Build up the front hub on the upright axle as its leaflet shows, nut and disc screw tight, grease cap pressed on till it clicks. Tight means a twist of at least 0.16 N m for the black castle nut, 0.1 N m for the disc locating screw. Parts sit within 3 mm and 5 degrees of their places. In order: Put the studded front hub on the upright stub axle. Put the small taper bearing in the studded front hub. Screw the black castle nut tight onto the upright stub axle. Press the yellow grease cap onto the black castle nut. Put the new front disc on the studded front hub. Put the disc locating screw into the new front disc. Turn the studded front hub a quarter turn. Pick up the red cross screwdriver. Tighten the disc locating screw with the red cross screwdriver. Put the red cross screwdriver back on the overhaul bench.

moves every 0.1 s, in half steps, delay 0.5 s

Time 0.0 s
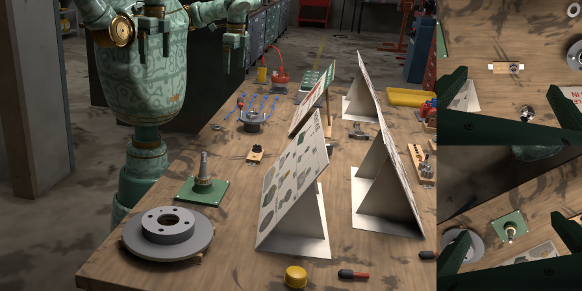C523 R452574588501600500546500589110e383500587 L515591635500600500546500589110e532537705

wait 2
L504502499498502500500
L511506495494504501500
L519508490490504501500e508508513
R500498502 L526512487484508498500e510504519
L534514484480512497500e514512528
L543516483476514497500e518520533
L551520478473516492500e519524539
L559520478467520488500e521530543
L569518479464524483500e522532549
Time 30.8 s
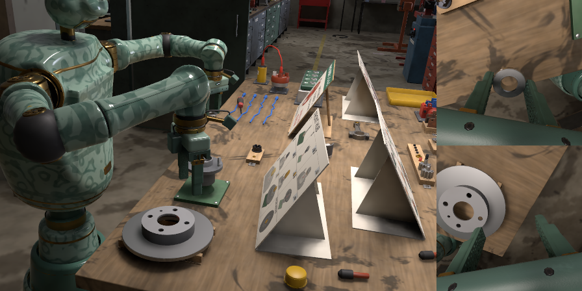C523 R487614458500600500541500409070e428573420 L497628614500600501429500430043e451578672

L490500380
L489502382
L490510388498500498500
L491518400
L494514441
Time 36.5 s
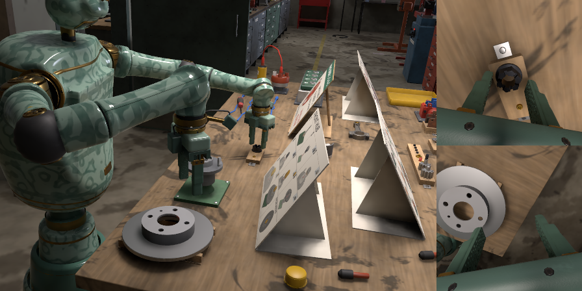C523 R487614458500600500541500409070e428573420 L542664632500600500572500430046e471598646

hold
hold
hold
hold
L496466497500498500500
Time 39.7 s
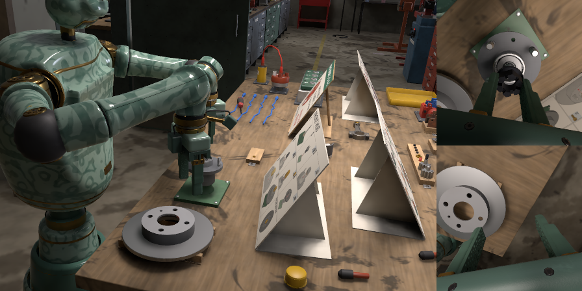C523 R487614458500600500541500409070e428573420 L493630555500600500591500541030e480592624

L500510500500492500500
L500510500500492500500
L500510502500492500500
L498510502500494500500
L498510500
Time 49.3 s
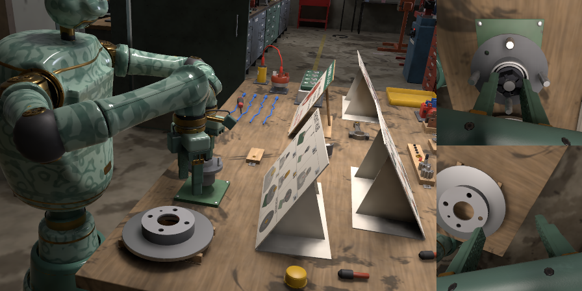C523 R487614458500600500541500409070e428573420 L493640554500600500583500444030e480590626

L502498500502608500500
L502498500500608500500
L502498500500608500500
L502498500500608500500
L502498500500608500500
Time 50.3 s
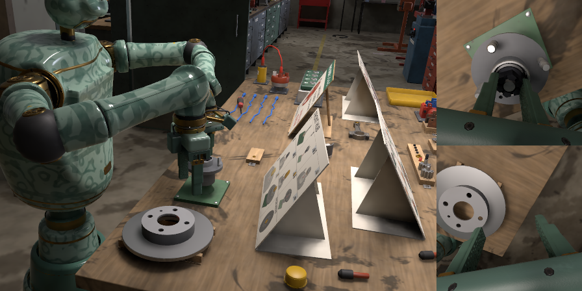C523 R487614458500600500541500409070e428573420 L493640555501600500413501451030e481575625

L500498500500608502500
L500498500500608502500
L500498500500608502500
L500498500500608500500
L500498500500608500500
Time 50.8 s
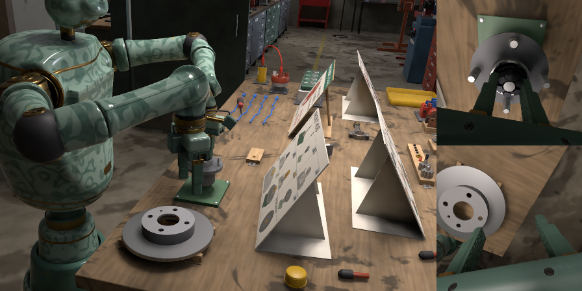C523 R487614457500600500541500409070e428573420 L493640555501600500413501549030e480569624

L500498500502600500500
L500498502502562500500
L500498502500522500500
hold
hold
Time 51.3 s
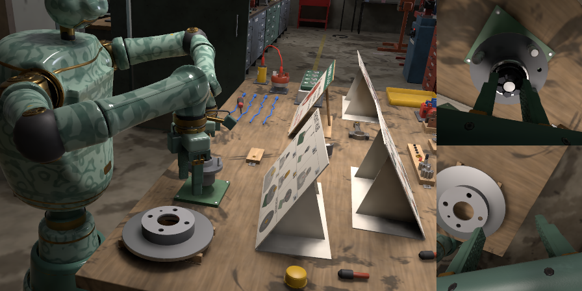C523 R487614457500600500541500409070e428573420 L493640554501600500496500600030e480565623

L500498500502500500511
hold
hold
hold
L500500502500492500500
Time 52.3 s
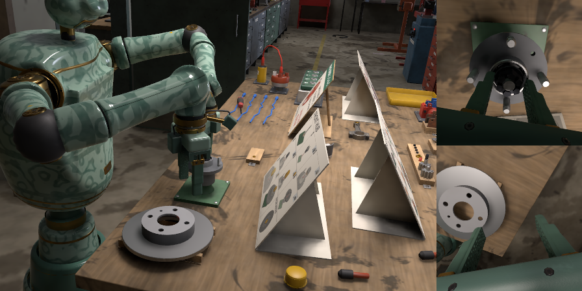C523 R487614457500600500541500409070e428573420 L493640554500600501543499590041e480563622

L500500502498384498500
L498500502500386498500
L498498500500386500500
L498498500500384500500
L500500500500384498500
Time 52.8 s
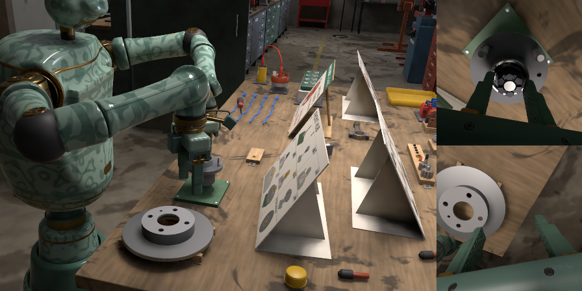C523 R487614457500600500541500409070e428573420 L493640554500600501456499590041e480566623

L500500500500384498500
L498500500500384498500
L498500500500386498500
L498500500500384498500
L498500502500384500500
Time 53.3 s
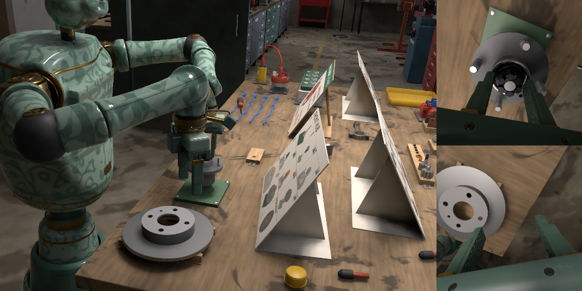C523 R487614457500600500541500409070e428573420 L493640555500600501400500503041e481572625

L498500502500386500500e500532502
L500498500500384498500
L500500500502384498500
L498500500502386498500
L498500500500386498500
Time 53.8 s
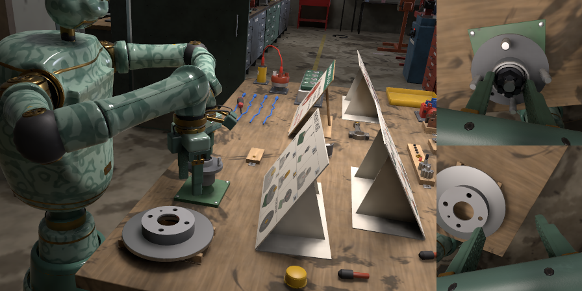C523 R487614457500600500541500409070e428573420 L493640554500600501452500412041e481577625

L498498500500386498500
L498500500500384500500
L498500500500386500500
L500500500500392498500
L500500500500434498500
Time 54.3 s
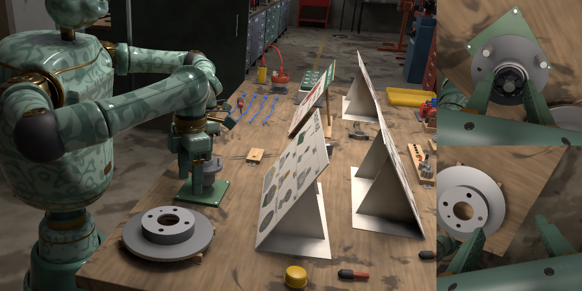C523 R487614457500600500541500409070e428573420 L493640555500600501555501417041e481585626

L498500500500476500478
hold
hold
hold
hold
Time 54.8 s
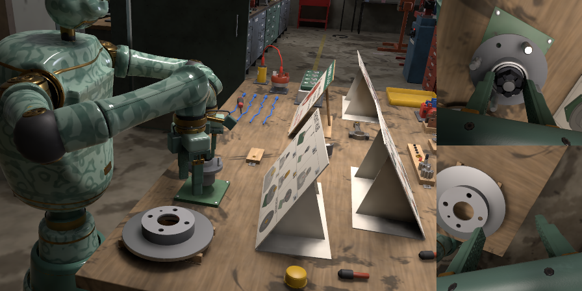C523 R487614457500600500541500409070e428573420 L493640555500600500600500504041e480593625

hold
L500498500500546500500
L500498500500592500500
L500498500500606500500e502476502
L500498500500606502500
L500498500500608502500
L500498500500608502500
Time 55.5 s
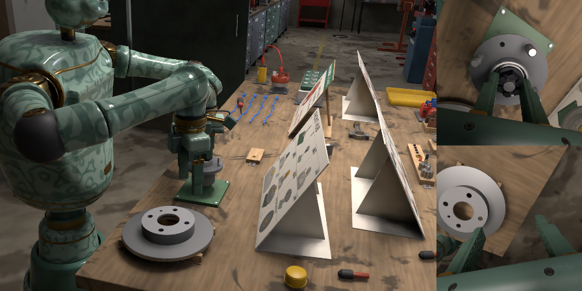C523 R487614458500600500541500409070e428573420 L493640555500600500600500504030e480594625

L500498500500608500500
L500498500500608500500
L500498500500608500500
L500498500500608502500
L500498500500608502500
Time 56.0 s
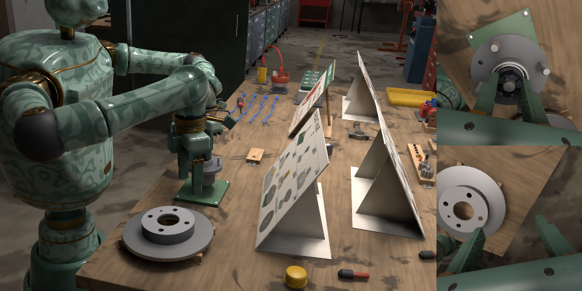C523 R487614458500600500541500409070e428573420 L493640555500600500557500418030e480587626

L500498500500608500500
L500498500500608500500
L500498500500608502500
L500498500500608502500
L500498500500608502500
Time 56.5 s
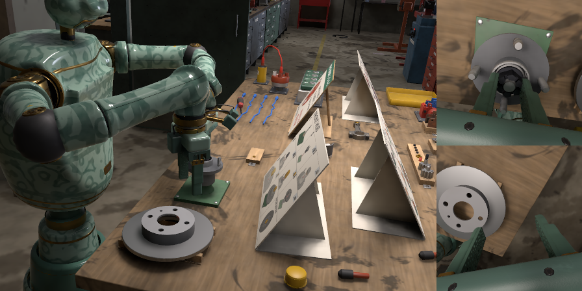C523 R487614458500600500541500409070e428573420 L493640555500600500460500408030e481579626

L500498500500608502500
L500498500500606502500
L500498500500606502500e500492498
L500498500500608502500
L500498500500608502500
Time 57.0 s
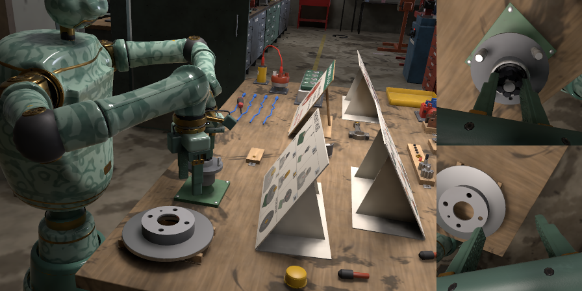C523 R487614457500600500541500409070e428573420 L493640555500600501401500487030e481573625

L500498500500608502500
L500498500500608502500
L500498500500608502500
L500498500500608502500
L500498500500600500500
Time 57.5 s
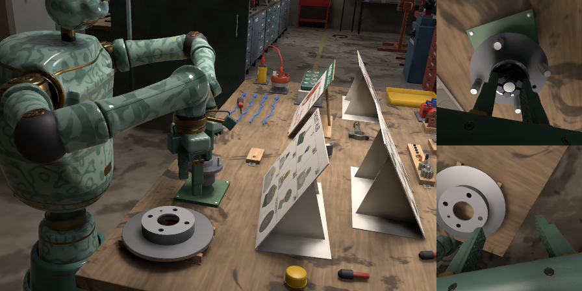C523 R487614457500600500541500409070e428573420 L493640555501600500436500577030e481569624

L500498502500562500500
L500498502502522500500
hold
L500498500500500500500
hold
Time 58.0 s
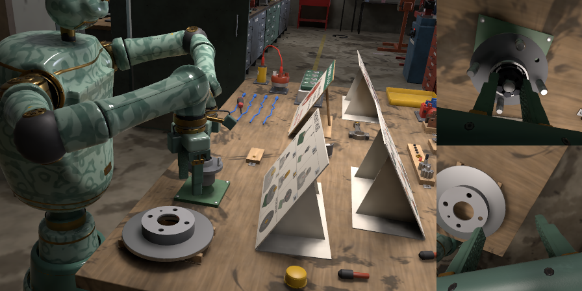C523 R487614457500600500541500409070e428573420 L493641554500600500531500595030e480565623

L500498500500500500511
hold
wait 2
L500500502500492500500
L500500502500452500500
L498500500500408498500
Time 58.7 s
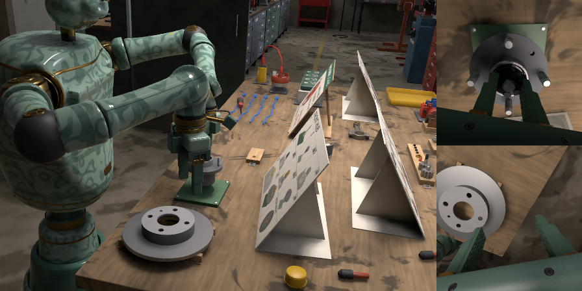C523 R487614458500600500541500409070e428573420 L493641554500600500549500587031e480564622

L498498500500388498500
L498498500500386500500
L500500502500384500500
L500500500500384498500
L498500500500384498500
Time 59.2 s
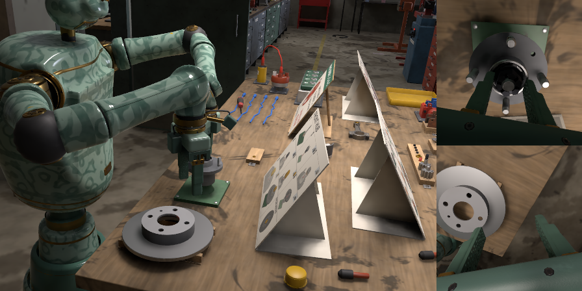C523 R487614457500600500541500409070e428573420 L493640555500600500535500594041e480564623

L498500500500384500500
L500500500500386500500
L500498500500386498500
L498498502500384498500
L498500500500384498500e501530504
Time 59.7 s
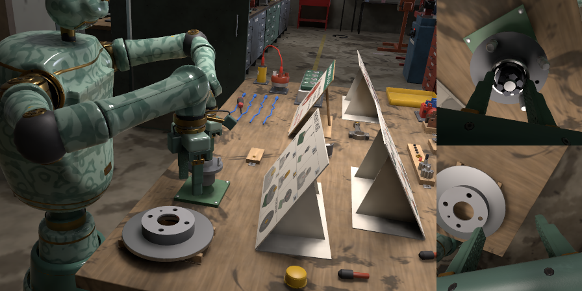C523 R487614458500600500541500409070e428573420 L493640555500600500434500575041e480568624

L498500500500384498500
L498500502500384500500
L500500502500386500500
L500500500502386500500
L498500500502386498500
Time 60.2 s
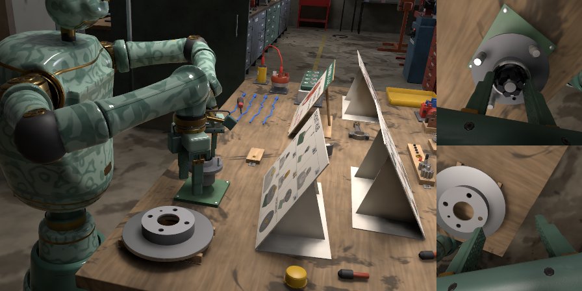C523 R487614457500600500541500409070e428573420 L493640555500600500403500476041e481573625

L498500500500384498500
L498500500500384498500
L498498500500386498500
L500500500500386498500
L500500500500384500500
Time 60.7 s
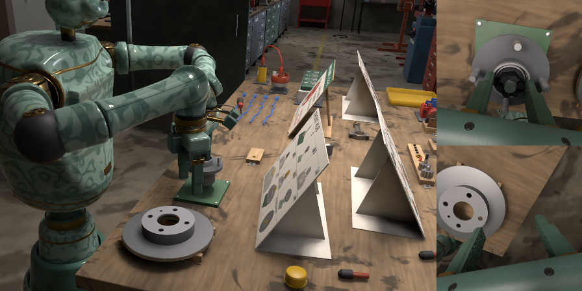C523 R487614458500600500541500409070e428573420 L493640555499600500476500403041e481580626

L500500500500384500500
L498498500500392498500
L498500500502434500500
L498500500500478500478
hold
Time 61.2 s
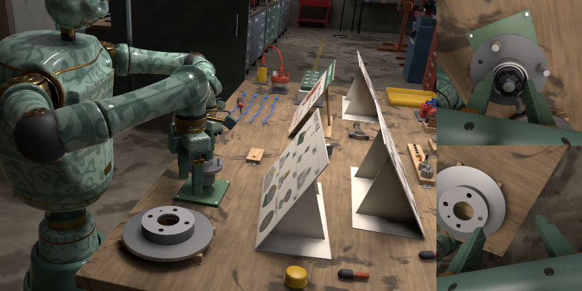C523 R487614457500600500541500409070e428573420 L493640555500600500575500434041e481588626

L500498502500500500500
hold
hold
hold
L500498500500546500500
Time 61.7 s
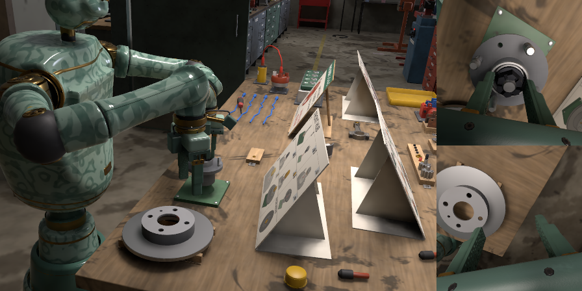C523 R487614457500600500541500409070e428573420 L493640554500600500600500502030e480593625

L500498500500590500500
L500498502500606500500
L500498502500608502500e502476502
L500498502500608502500
L500498502500608500500
L500498500500608500500
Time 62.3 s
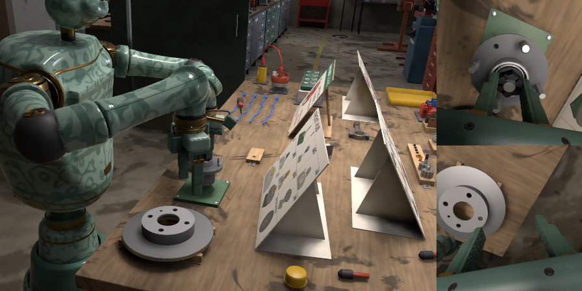C523 R487614458500600500541500409070e428573420 L493640554500600500598500479030e480592626

L502498500500608500500
L502498500500608500500
L502498500500608500500
L502498500500608502500
L502498500500608502500
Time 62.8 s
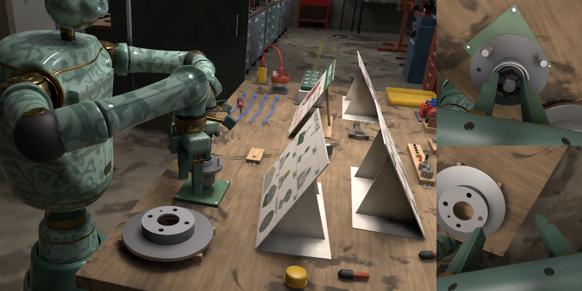C523 R487614457500600500541500409070e428573420 L493641554500600500535500406030e481585626

L502498500500608500500
L502498500500608500500
L502498500500608500500
L502498500500608500500
L500498500500608502500
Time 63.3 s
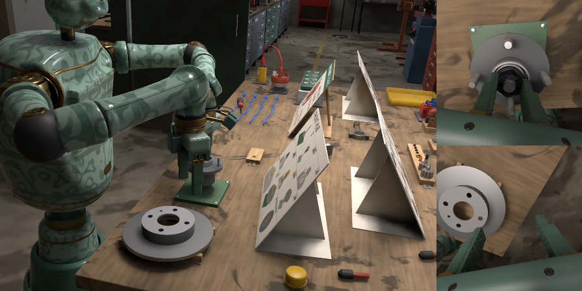C523 R487614458500600500541500409070e428573420 L493641555500600500439500420030e481578626

L500498500500608502500
L500498500500608502500
L500498500500608502500
L500498500500608502500
L500498500500608502500
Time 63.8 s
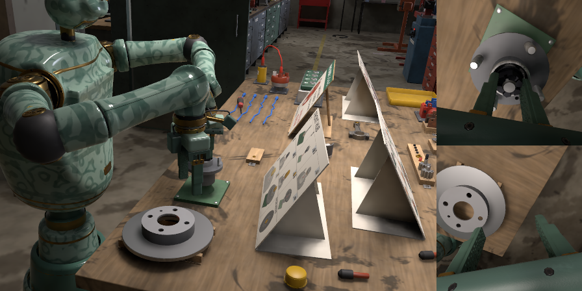C523 R487614457500600500541500409070e428573420 L493641555500600501400500509030e481572624

L500498500500608502500
L500498500500608502500
L500498500500606500500
L500498502500600500500
L500498502500562500500
